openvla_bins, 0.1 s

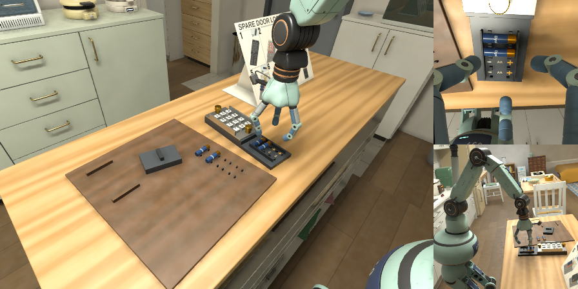R 156 -42 671, -3 78 63, 98 -11 19, 67, tips 0 -41 147, 36 21 147, -35 20 147. Base. Camera 467, 4 -77 -63

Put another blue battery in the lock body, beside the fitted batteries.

108 132 122 127 126 124 120 128 128 128 128 128 128 128 128 128 128 128 128
